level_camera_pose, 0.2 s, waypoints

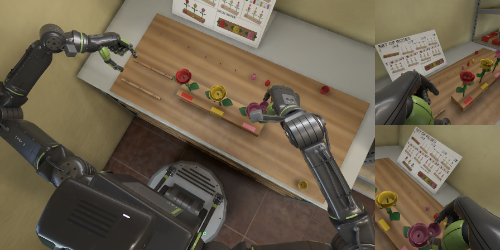R 132 762 221, -25 97 4, 17 0 98, 13, tips 15 28 125, 15 68 126, 7 43 69, -10 41 62, -22 40 56. L -304 749 389, 40 85 -35, -73 6 -68, 31, tips 15 -15 125, 15 -79 126, 6 -44 74, -10 -40 66, -22 -39 59. Base. Camera 1017, -13 97 22, 99 14 0
R533690305475597504517500598013t500500500i500500500m500500500r500500500l500500500 L424687347540585465427506432031t500500500i500500500m500500500r500500500l500500500 B500500500

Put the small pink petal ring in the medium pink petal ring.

R530692307475597505517500598000t500504500i500496499
